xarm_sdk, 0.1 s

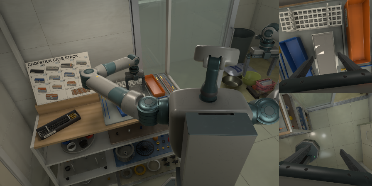R 469 -378 278, 0 0 -100, 0 -100 0, 128. L 589 372 64, 1 0 -100, 36 -93 0, 106. Base. Camera -570 186 951, 78 11 -61, 8 -99 -7
right.set_servo_cartesian([468.9, -378.2, 277.9, -180.0, 0.1, 0.0])
right.set_gripper_position(850)
left.set_servo_cartesian([588.7, 371.9, 64.4, 179.9, -0.4, 20.8])
left.set_gripper_position(703)
base.move(0.0, 0.0, 0.0)

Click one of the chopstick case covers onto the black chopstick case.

right.set_servo_cartesian([468.8, -378.2, 277.9, -180.0, 0.1, 0.0])
left.set_servo_cartesian([589.5, 372.8, 61.5, 179.9, -0.4, 20.9])
base.move(-0.1, 0.1, 0.0)
